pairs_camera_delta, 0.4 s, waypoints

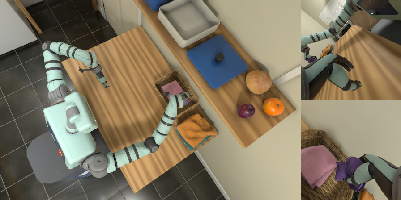R 205 -6 1173, -4 28 96, 81 -56 19, 10, tips 12 28 105, 18 51 105, 4 50 105. L -308 -107 1191, -8 31 95, -67 -72 18, 39, tips 12 -13 104, 18 -65 105, 3 -66 105. Base. Camera 1221, 8 -31 -95

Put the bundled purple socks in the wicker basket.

R: position x=+5 y=+9 z=+51 rotation rx=-0.5 ry=-0.2 rz=+0.5 grip=-3 thumb thumb_x=+0 thumb_y=+2 thumb_z=-1 index index_x=+0 index_y=-1 index_z=-1 middle middle_x=+0 middle_y=-1 middle_z=+0 | L: position x=+0 y=+0 z=+0 grip=-1 thumb thumb_x=+0 thumb_y=+0 thumb_z=+0 index index_x=+0 index_y=+0 index_z=+0 | base forward=+0 left=+0 turn_left=+0.0
